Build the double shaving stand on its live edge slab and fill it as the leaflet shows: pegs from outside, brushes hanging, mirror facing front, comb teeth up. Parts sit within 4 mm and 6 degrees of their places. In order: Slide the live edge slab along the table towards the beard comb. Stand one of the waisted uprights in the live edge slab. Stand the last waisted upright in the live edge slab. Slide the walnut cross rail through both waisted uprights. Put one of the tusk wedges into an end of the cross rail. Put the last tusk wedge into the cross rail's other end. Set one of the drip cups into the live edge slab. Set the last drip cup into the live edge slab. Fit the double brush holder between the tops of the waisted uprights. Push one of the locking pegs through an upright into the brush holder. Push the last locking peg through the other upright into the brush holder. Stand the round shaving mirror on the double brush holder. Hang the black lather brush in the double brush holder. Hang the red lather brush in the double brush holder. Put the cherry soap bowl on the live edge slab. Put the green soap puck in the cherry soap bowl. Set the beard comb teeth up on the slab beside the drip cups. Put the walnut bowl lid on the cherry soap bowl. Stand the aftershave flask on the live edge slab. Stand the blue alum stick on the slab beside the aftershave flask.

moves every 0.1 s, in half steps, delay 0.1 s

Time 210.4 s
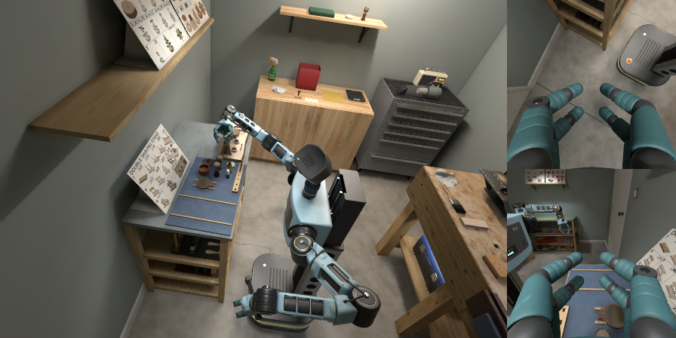C542 R482713542490515402401500510021t519481631i519519631m481519632r481481631e553734570 L523762351478593528591509540021t519518631i519481631m481481631r481518631e612711336

R505504491507508493500t500491500i500509500m500509500r500491500
R507512479514518484500t500479500i500521500m500521500r500479500
R500528470524530471500t500469500i500531500m500531500r500469500
R486542468529540463500m500525499r500475499
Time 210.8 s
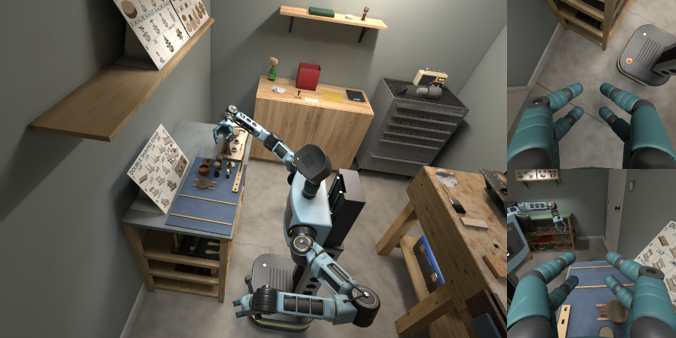C542 R482715539483523404402508520058t519462632i519536632m481536632r481464632e558734572 L523762351478593528591509540021t519518631i519481631m481481631r481518631e612711336

R472554468533544460500t500487499
R463560471536546458500
R461562473536548456500
R461564475536550456500
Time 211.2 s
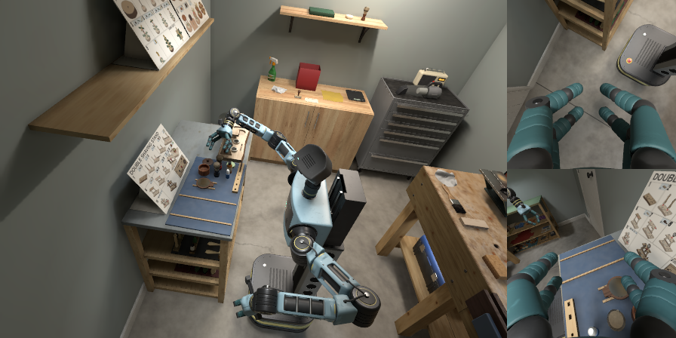C542 R475726534468549419416525548086t519449631i519551631m481551631r481449631e562732574 L523762351478593528591509540021t519518631i519481631m481481631r481518631e612711336

R461566475538550456500
R461566475538548458500
R461566475538548458500
R463568477538548456500
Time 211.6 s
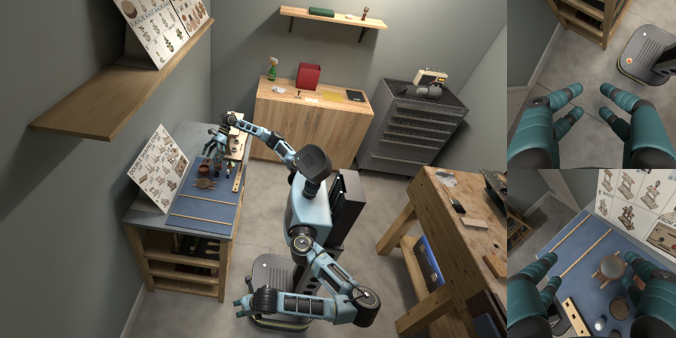C542 R468739530464574442442531576086t519449631i519551631m481551631r481449631e556731572 L523762351478593528591509540021t519518631i519481631m481481631r481518631e612711336

R465570477538550456500
R469572478538550456500
R472574480538548458500
R476576481538548458500
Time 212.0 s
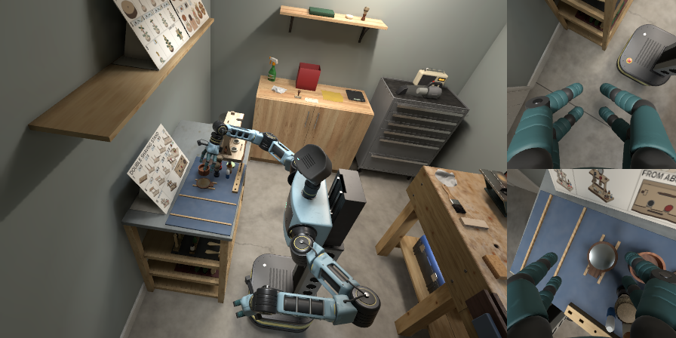C542 R462751527473590467471526592086t519449631i519551631m481551631r481449631e547730566 L523762351478593528591509540021t519518631i519481631m481481631r481518631e612711336

R482576484538546458500
R488572484535544460500
R495560489530536468500
R499544492523528477500
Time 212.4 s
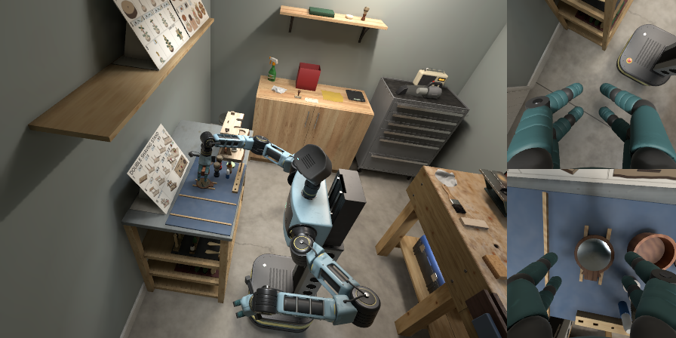C542 R459766525494600494505506600086t519449631i519551631m481551631r481449631e532729553 L523762351478593528591509540021t519518631i519481631m481481631r481518631e612711336

R502526496514516488500
hold
hold
hold
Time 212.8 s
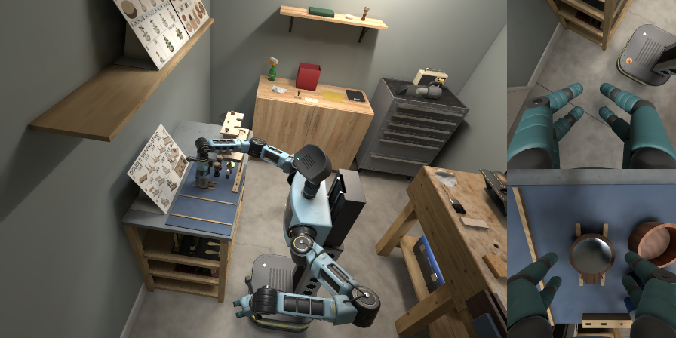C542 R459769524500600500513500599086t519449631i519551631m481551631r481449631e530729550 L523762351478593528591509540021t519518631i519481631m481481631r481518631e612711336

R502516500
R502532500
R502544502
R502544502
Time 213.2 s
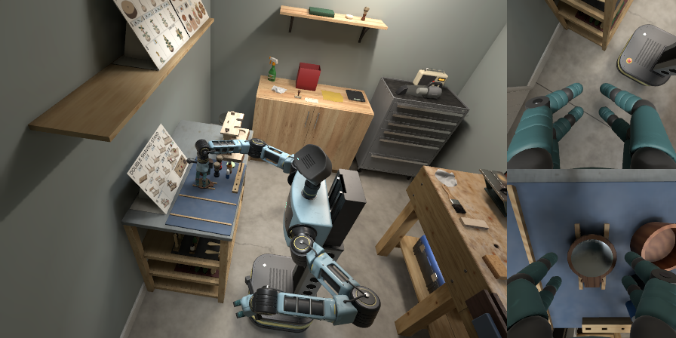C542 R459773524500600500512500599086t519449631i519551631m481551631r481449631e530730550 L523762351478593528591509540021t519518631i519481631m481481631r481518631e612711336

R502540500
R502532500
R502522500
hold
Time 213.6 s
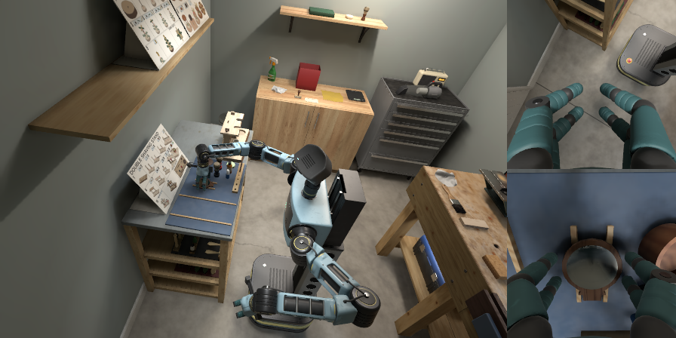C542 R459780524500600500512500599086t519449631i519551631m481551631r481449631e531733550 L523762351478593528591509540021t519518631i519481631m481481631r481518631e612711336

hold
Rt500506500i500495500m500493500r500507500
Rt500503501i500497501m500495501r500505501
Rt500513500i500481500m500480500r500520500
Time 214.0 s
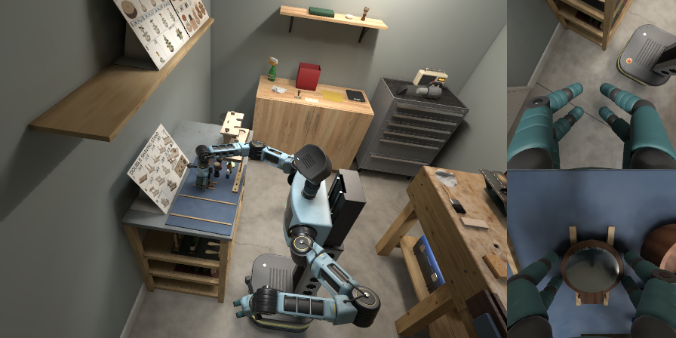C542 R459781524500600500512500599080t519452631i519548632m481547631r481453631e531734550 L523762351478593528591509540021t519518631i519481631m481481631r481518631e612711336

Rt500504500i500496500m500495500r500505500
Rt500499499i500503499m500502499r500498499
Rt500510500i500485499m500483499r500517499
Rt500522498i500466495m500465494r500535494
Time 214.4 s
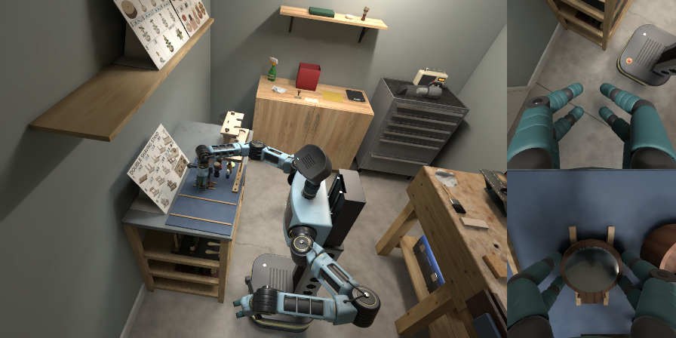C542 R459781524500600500512500599073t519455631i519545631m481544631r481457631e531734550 L523762351478593528591509540021t519518631i519481631m481481631r481518631e612711336

Rt500530495i500454488m500454487r500546487
R502496500t500527496i500458490m500458489r500542489
R502484502t499523497i500463492m500462491r500537491
R502472500t499519498i500468495m500467494r500533494
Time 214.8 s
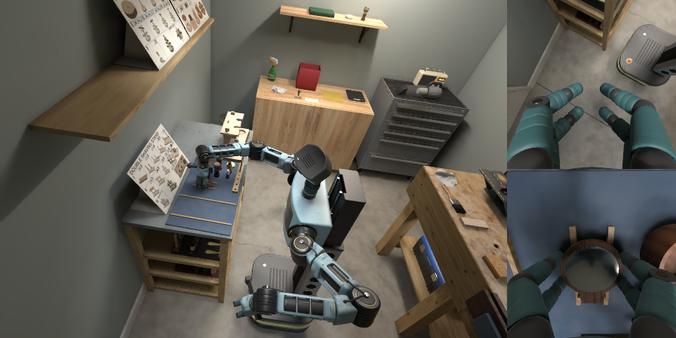C542 R459780524500600500512500599069t520458631i519543632m481542631r481458631e531733550 L523762351478593528591509540021t519518631i519481631m481481631r481518631e612711336

R502466500t499517499i500471496m500470495r500529495
R502468500t499515499i500474497m500473496r500527496
R502478500i500475497m500474496r500525496
Rt499514499i500476497m500475496
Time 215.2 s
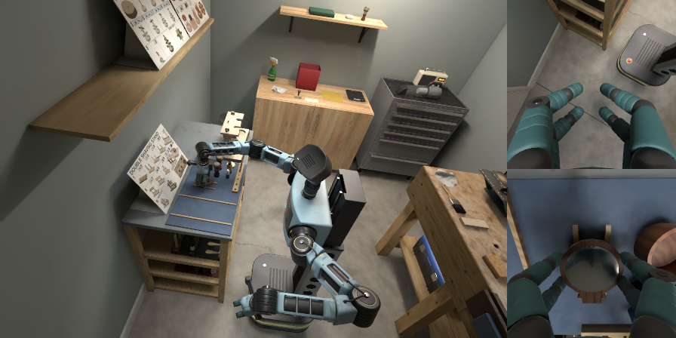C542 R459775524500600500512500599070t519457631i519544632m481542631r481458631e530732550 L523762351478593528591509540021t519518631i519481631m481481631r481518631e612711336

hold
hold
R496474512502500512500
R491448523503500527500
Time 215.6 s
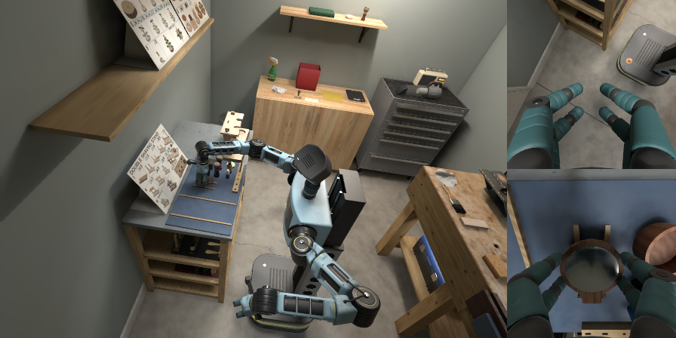C542 R459774524498600500512500599070t519457631i519544631m481542631r481458631e531731551 L523762351478593528591509540021t519518631i519481631m481481631r481518631e612711336

R489416541505500541500m500475497r500524497
R489398557506500551500
R491388571506500559500
R496390582506498561500
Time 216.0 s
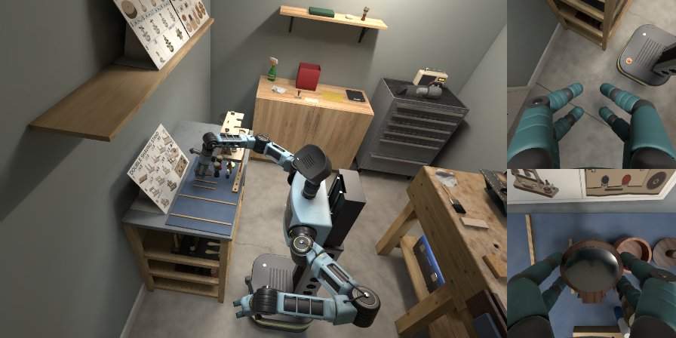C542 R456760532474596504512500599070t519457631i519544631m481542631r481458631e537728558 L523762351478593528591509540021t519518631i519481631m481481631r481518631e612711336

R500394591506498561500
R507400600506500561500
R513408604506500563500
R520414609506500563500
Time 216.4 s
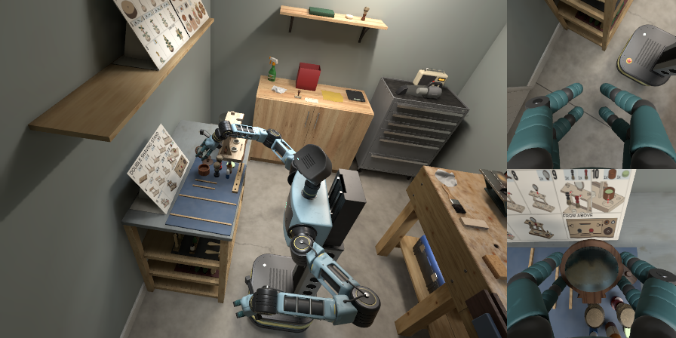C542 R455740548439579507512500599070t519457631i519544631m481542631r481458631e552726570 L523762351478593528591509540021t519518631i519481631m481481631r481518631e612711336

R526420614506498563500
R531428619508498564500
R537436622508500564500
R543442622506500563500
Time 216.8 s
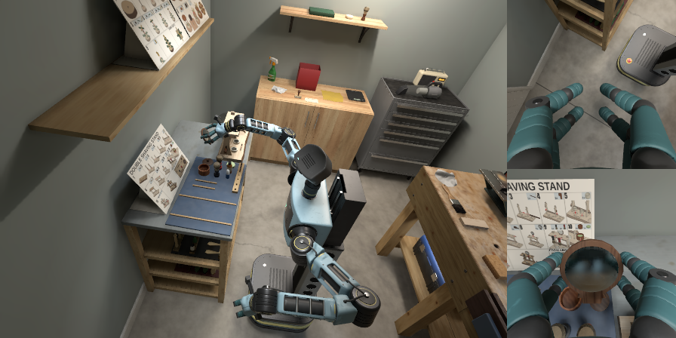C542 R460725572411545510511500599070t519457631i519544631m481542631r481458631e579726578 L523762351478593528591509540021t519518631i519481631m481481631r481518631e612711336

R549450623506500563500
R553460622506498561500e601490495
R559472619506498549500e580496490
R562480617504500535500e555514493
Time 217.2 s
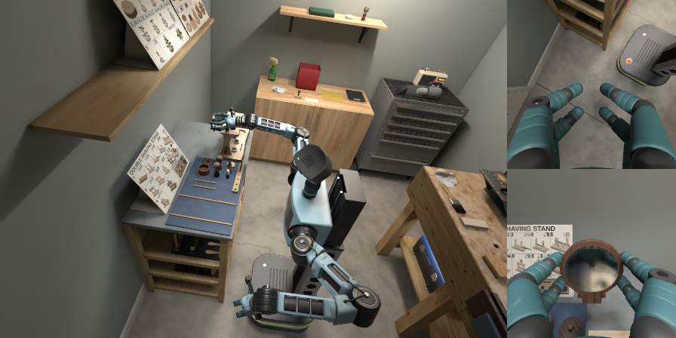C542 R467717590401514510510499599070t519457631i519544631m481542631r481458631e595724578 L523762351478593528591509540021t519518631i519481631m481481631r481518631e612711336

R568490616501504520500e543534491 Le498500500
R573500606
R570510582
R559516556500498502500
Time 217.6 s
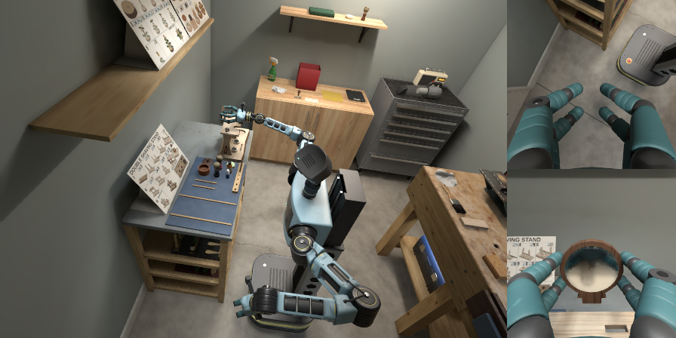C542 R480715610401502512512500599070t519457631i519544631m481542631r481458631e604728576 L523762351478593528591509540021t519518631i519481631m481481631r481518631e612711336

R538514531
R518508514
hold
hold
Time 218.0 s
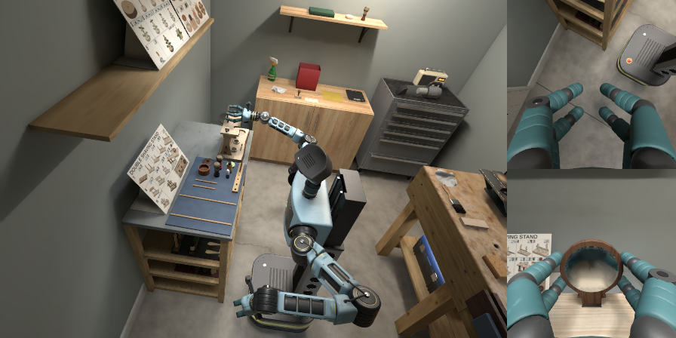C542 R487717616401501511511500599070t519457631i519544631m481542631r481458631e607733575 L523762351478593528591509540021t519518631i519481631m481481631r481518631e612711336

Ri501476497m501475496r501524496
Ri501476497m501475496r501524496
R500500498i501476498m501475497r501524497
R500506498i501476498m501475497r501524497
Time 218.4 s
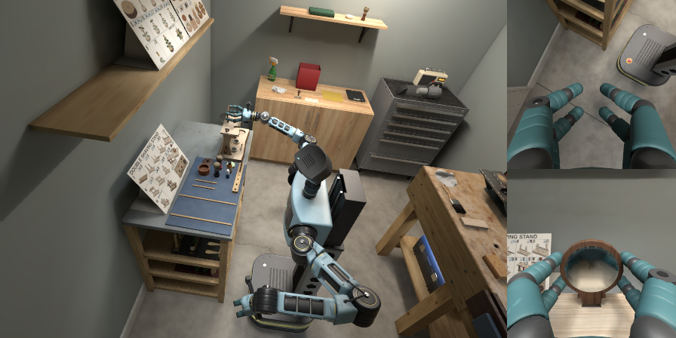C542 R486717616401501511511500599070t519457631i519544632m481542631r481458631e607733575 L523762351478593528591509540021t519518631i519481631m481481631r481518631e612711336

R500510498502502498500i501476498m501476497r501524497
R500512498i501476498m501476497r501524497
R500512498i501476498m501475497r501524497
R500512498i501476498m501475497r501524497
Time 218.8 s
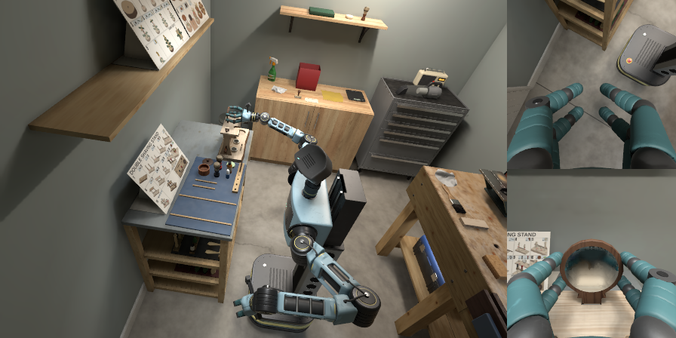C542 R486719616401502512512499599070t519457631i519544632m481542631r481458631e608733575 L523762351478593528591509540021t519518631i519481631m481481631r481518631e612711336

R500512498i501476498m501475497r501524497
R500512498i502476498m501475497r501524497
R502514498i502476498m502475497r502524497
Ri502476498m502475497r502524497
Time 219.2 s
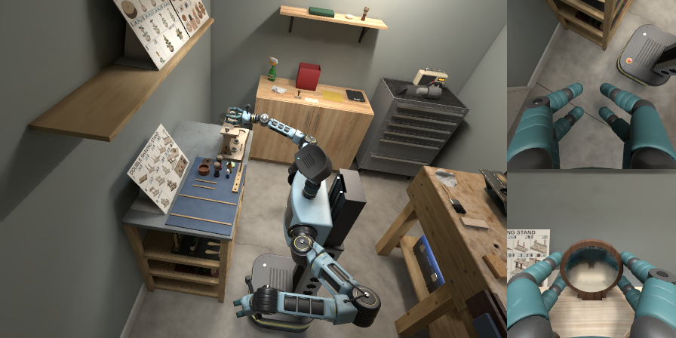C542 R486722616401502512512499599070t519457631i519544632m481542631r481458631e608734575 L523762351478593528591509540021t519518631i519481631m481481631r481518631e612711336

R502504500i502476498m502475497r502524497
Ri502476497m502475496r502524496
Rt499514499i502476497m502475496r502524496
Ri502476498m502475497r502524497
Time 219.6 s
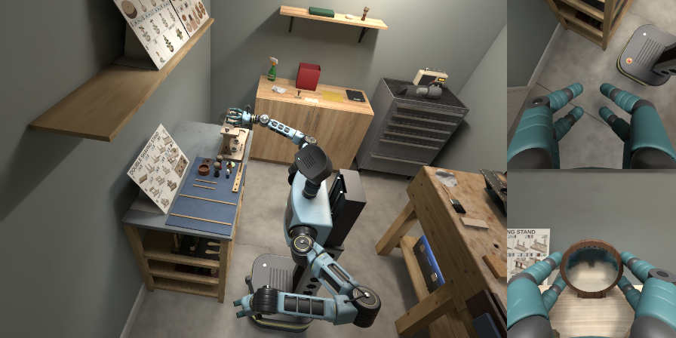C542 R486722615401502512512499599070t519457631i519544632m481542631r481458631e608734575 L523762351478593528591509540021t519518631i519481631m481481631r481518631e612711336

R500500500i502476498m502475497r502524497
Ri502476498m502475497r502524497
Ri502476498m502476497r502524497
Ri502476498m502476497r502524497
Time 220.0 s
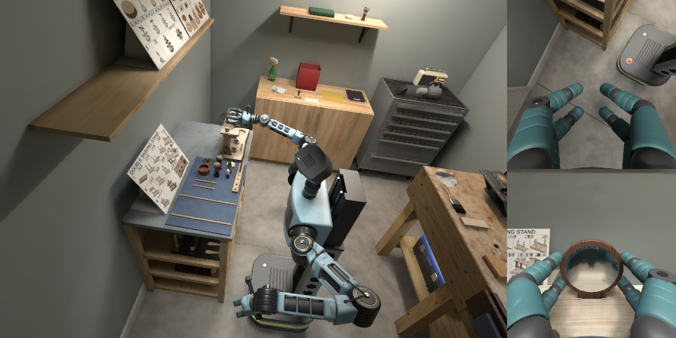C542 R486722616401502512512499599070t519457631i519544632m481542631r481458631e608734575 L523762351478593528591509540021t519518631i519481631m481481631r481518631e612711336

Ri502476498m502476497r502524497
Ri502476498m502475497r502524497
Ri502476498m502475497r502524497
Ri502476498m502476497r502524497
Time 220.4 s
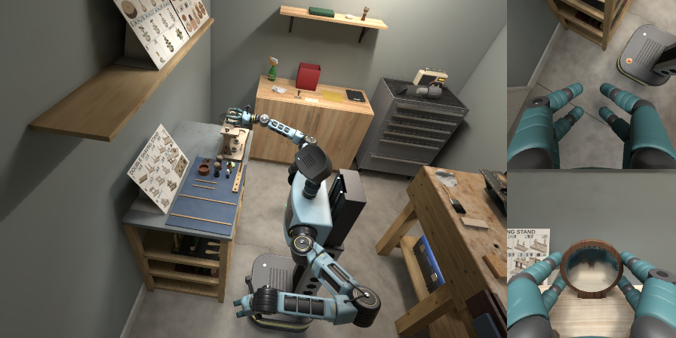C542 R486722616401502512512499599070t519457631i519544632m481542631r481458631e608734575 L523762351478593528591509540021t519518631i519481631m481481631r481518631e612711336

Ri502476498m502476497r502524497
Rt499508500i501486499m501486499r501514499
Rt500501500i500499500m500499500r500501500
Rt500498500i500502500m500502500r500498500
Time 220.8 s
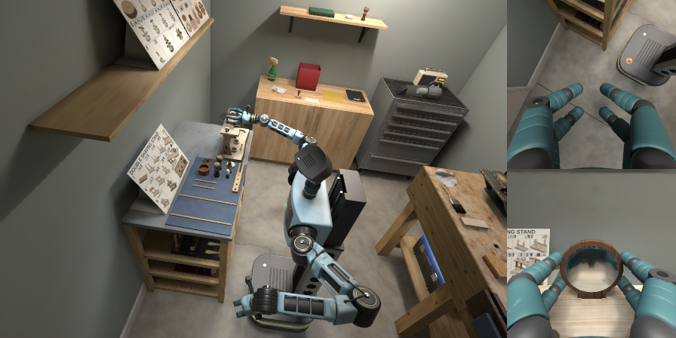C542 R486722616401502512512499599071t519457631i519544631m481543631r481458631e608734575 L523762351478593528591509540021t519518631i519481631m481481631r481518631e612711336

Rt500496500i500504500m500504500r500496500
Rt500493500i500506500m500506500r500493500
Rt499494500i500507500m500506500r500493500
Rt499497500i500503500m500504500r500496500
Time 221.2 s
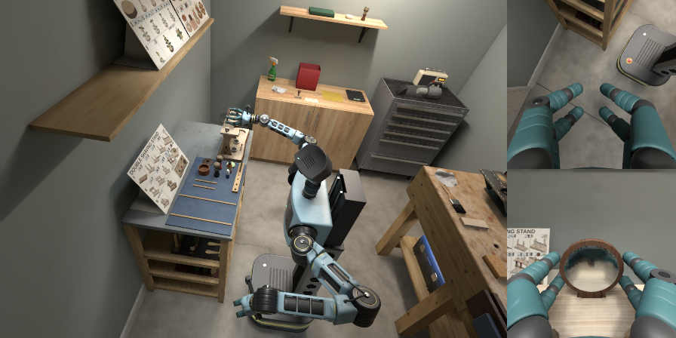C542 R486723616401502512512499599084t519450631i519550631m481549631r481451631e608734575 L523762351478593528591509540021t519518631i519481631m481481631r481518631e612711336

Ri500500499
R512498498i500499500
R533500496i500499500
R553500495
